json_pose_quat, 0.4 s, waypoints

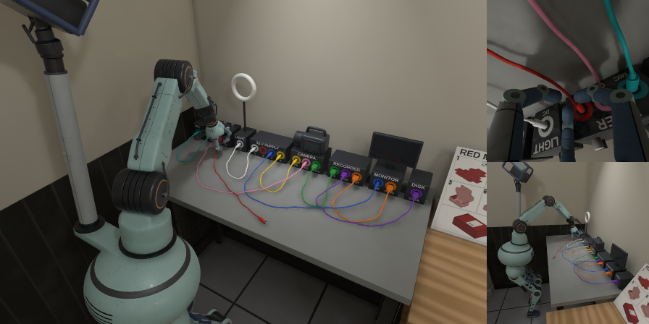R 601 201 37, 36 0 -93, 82 47 32, 21, tips 0 -19 133, 16 9 133, -16 9 133. Base. Camera -443 -614 786, 70 46 -54, 53 -85 -4
{"arm": {"position": [0.601, 0.201, 0.037], "rotation": [0.159, 0.505, 0.843, 0.094], "gripper": 0.021, "thumb": [0.000, -0.019, 0.133], "index": [0.016, 0.009, 0.133], "middle": [-0.016, 0.009, 0.133]}, "base": [0.000, 0.000, 0.000]}

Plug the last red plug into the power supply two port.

{"arm": {"position": [0.549, 0.187, 0.094], "rotation": [0.149, 0.540, 0.823, 0.093], "index": [0.017, 0.010, 0.133]}}
